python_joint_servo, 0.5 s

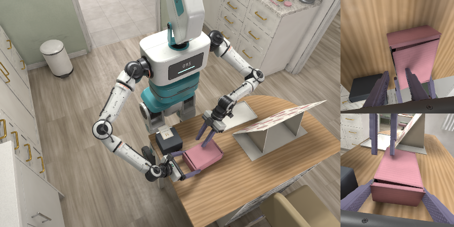R joints 59 56 -88 83 -35 53 -100, 457 -145 40, 0 87 -50, 100 0 0, 116. L joints 59 29 -73 112 66 -68 165, 401 -49 87, 10 -53 -84, 99 -1 13, 43. Torso joints 395. Base. Camera 834 -520 1183, -50 31 -81, 52 85 1
right.servo_j([1.030, 0.973, -1.532, 1.440, -0.604, 0.926, -1.749])
right.gripper.move(0.116)
left.servo_j([1.029, 0.499, -1.281, 1.963, 1.150, -1.187, 2.877])
left.gripper.move(0.043)
torso.move(0.395)
base.move(0.000, 0.000, 0.000)

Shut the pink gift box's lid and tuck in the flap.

right.servo_j([1.030, 0.974, -1.532, 1.440, -0.604, 0.918, -1.745])
right.gripper.move(0.113)
left.servo_j([1.002, 0.495, -1.295, 1.939, 1.133, -1.165, 2.857])
left.gripper.move(0.042)
